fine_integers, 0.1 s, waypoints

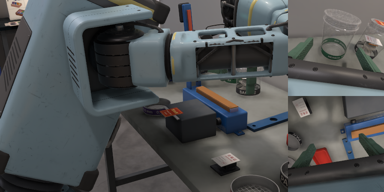R 418 -110 173, 0 0 -100, 0 100 0, 110. L 640 316 64, 88 -43 -21, -44 -90 1, 110. Base. Camera -130 -913 527, 31 88 -37, 93 -36 -6
41765,-11044,17296,8,31409,-4,11000,63999,31555,6415,21857,-4928,17616,11000,0,0,0

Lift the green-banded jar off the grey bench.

41779,-11053,17292,7,31411,3,11000,66546,30337,5716,21875,-4925,17615,11000,0,0,0
